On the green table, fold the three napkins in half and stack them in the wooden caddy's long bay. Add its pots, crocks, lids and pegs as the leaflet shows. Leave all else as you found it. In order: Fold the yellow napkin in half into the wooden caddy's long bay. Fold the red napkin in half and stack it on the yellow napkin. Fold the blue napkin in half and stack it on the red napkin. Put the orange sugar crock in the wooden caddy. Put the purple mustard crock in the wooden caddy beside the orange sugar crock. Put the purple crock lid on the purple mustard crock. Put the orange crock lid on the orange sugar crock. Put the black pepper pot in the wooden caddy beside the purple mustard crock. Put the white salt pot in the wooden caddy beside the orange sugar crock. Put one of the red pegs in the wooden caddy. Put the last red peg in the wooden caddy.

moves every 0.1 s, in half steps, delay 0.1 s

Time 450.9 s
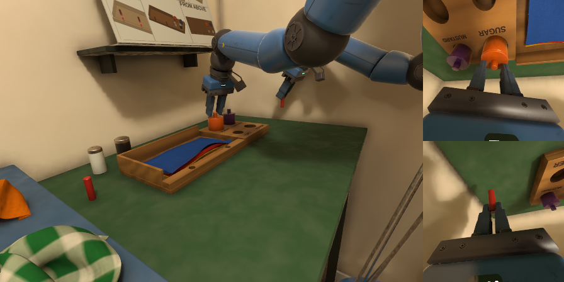C519 R566535471461585535433500426012e630511387 L500541442481593532414500449030e544491350

hold
L503494499
L504490498
L504488493
L503482490
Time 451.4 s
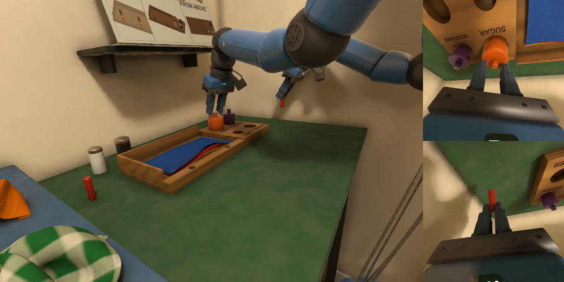C519 R566535471461585535433500426012e630511387 L501540441481593532414500449030e544492350

L503478483
L500476472500500500503
L489480462
L476486452500498500507
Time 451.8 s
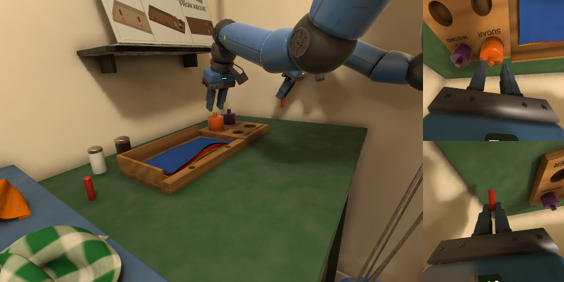C519 R566535471461585535433500426012e630511387 L500534435481593532414500449033e545495345

L463494444502494501500
L450500437505490503504
L440502432508486507500
L434502426509482508504
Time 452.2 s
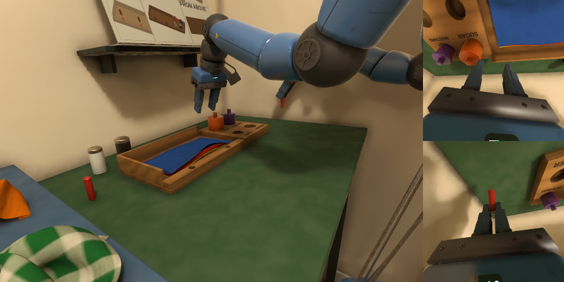C519 R566535471461585535433500426012e630511387 L491534424477591534417500444041e544498338

L429502423511480509500
L429502423511480509505
L433504428509482508500
L434504433507482508500
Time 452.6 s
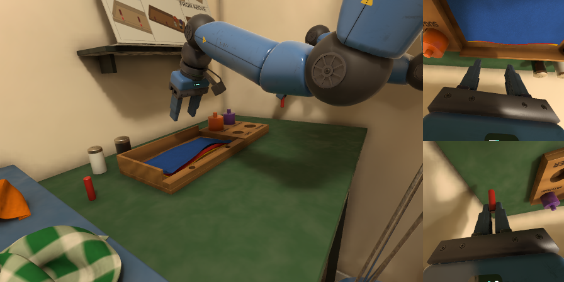C519 R566535471461585535433500426012e630511387 L476534407467587537426500433050e544503326

L432506441505484507500
L430508449506486506503
L424510455504488505500
L420512462503488506500
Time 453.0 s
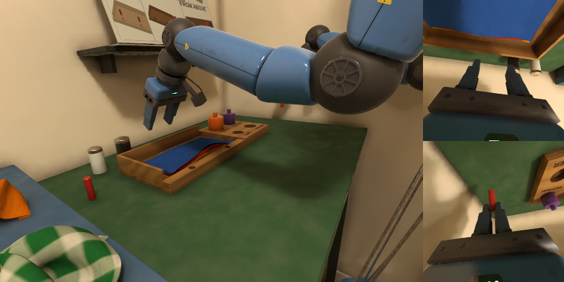C519 R566535471461585535433500426012e630511387 L458536393458583537435501424053e542505320

L425514474503490506500
L437520485502492504503
L451522502
L464524514
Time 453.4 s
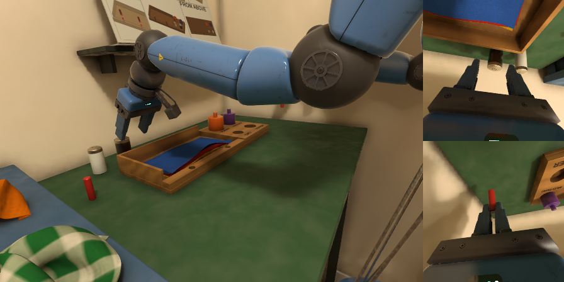C519 R566535471461585535433500426012e630511387 L443541390454581536439500421056e535502322

L471526518
L477528517
L480528514
L484524512
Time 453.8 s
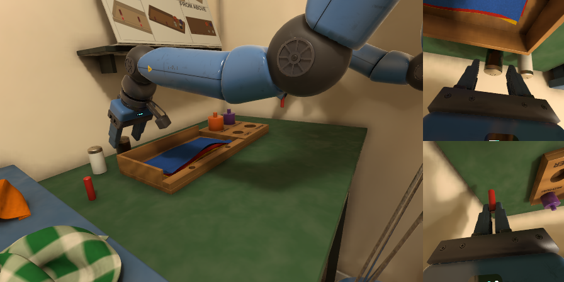C519 R566535471461585535433500426012e630511387 L438546394453581536439500420056e531499325

L487520511
L488518509
L492516507
L495512504
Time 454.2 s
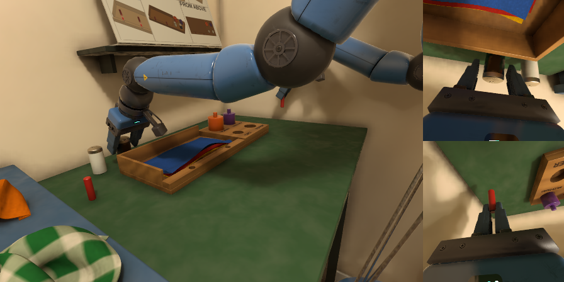C519 R566535471461585535433500426012e630511387 L435551396453581536439500420056e527497327

L499508502
L499504502
hold
hold
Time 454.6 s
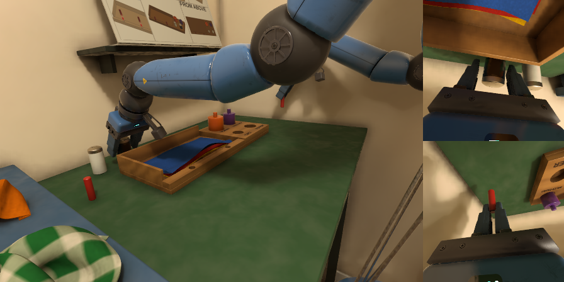C519 R566535471461585535433500426012e630511387 L435553396453581536439500420056e526496328

hold
L500500500500500500486
hold
hold
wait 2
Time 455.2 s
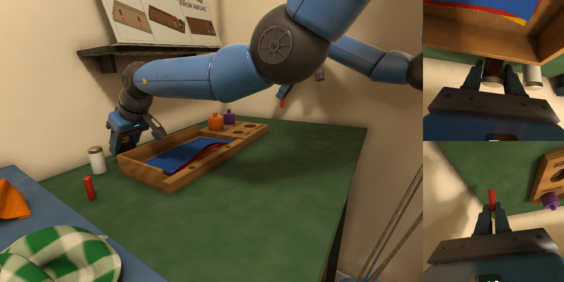C519 R566535471461585535433500426012e630511387 L435553397453581536439500420043e526496328

L500498500500500500497
hold
L500498500500500500496
L500498500500500500490
hold
hold
hold
L501500498500500500511
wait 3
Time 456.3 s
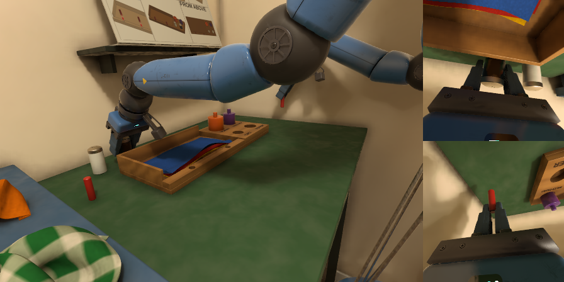C519 R566535471461585535433500426012e630511387 L435553396453581536439500420043e526496328

hold
hold
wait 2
L500496500
L500494500
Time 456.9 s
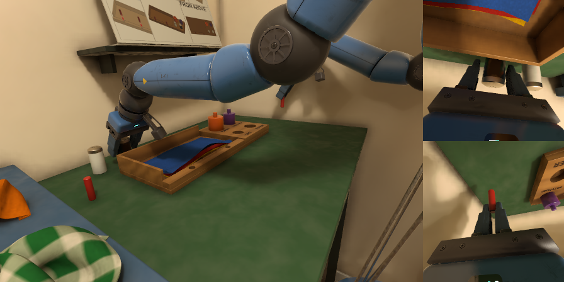C519 R566535471461585535433500426012e630511387 L435553396453581536439500420054e526496328

L500490500
L501490498
L501492498
L501494498
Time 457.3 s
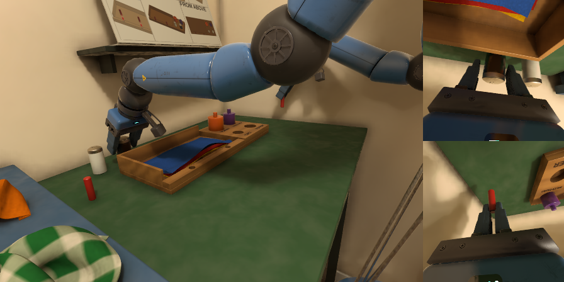C519 R566535471461585535433500426012e630511387 L435551396453581536439500420054e526496328

hold
L500498500
hold
hold
L500500500500500500489
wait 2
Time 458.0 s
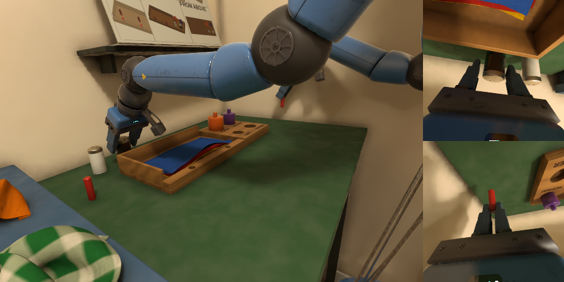C519 R566535471461585535433500426012e630511387 L435550396453581536439500420054e526496328

hold
L500498500500500500489
hold
hold
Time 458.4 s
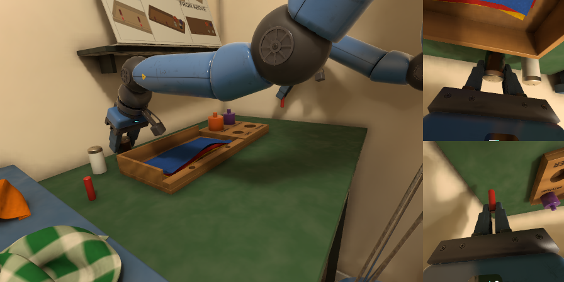C519 R566535471461585535433500426012e630511387 L435550396454581536439500420039e526496328

hold
hold
L501498498500500500490
hold
hold
L500500500
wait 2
L500496500
L501494498
